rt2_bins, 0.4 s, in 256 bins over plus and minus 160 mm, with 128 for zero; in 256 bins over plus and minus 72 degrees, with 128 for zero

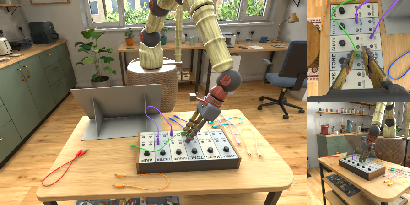R 633 139 95, -1 -47 -88, -100 1 1, 26. Base. Camera 1210 -8 576, -88 1 -48, 3 100 -4

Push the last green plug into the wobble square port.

0 129 138 147 128 128 128 205 128 128 128
